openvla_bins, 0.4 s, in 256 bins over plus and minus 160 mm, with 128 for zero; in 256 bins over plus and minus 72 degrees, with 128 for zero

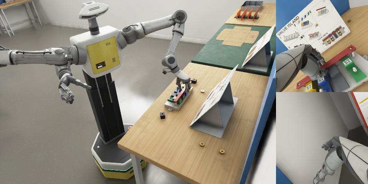R -264 -4 929, 87 43 -24, -43 41 -80, 104, tips 9 -10 133, 25 112 135, 7 113 135, -11 113 131. L 320 -12 1438, 12 82 56, -81 -25 53, 14, tips 16 -35 134, 25 -65 135, 6 -65 135, -11 -47 60. Base. Camera 935, -11 -81 -57

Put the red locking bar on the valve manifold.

128 128 128 128 128 128 255 128 128 128 128 128 128 128 128 128 128 128 128 128 128 128 128 128 128 44 129 152 136 130 115 132 128 115 134 128 128 128 128 128 128
